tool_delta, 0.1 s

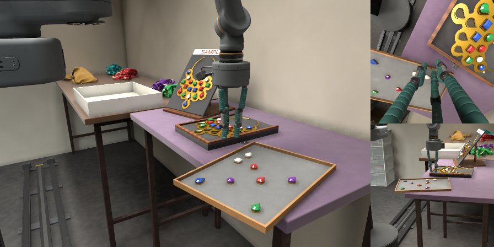R 118 263 744, -1 100 0, -25 0 97, 28. Camera 325, -1 30 95, 100 3 0

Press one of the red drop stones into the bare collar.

R494445507500500491500
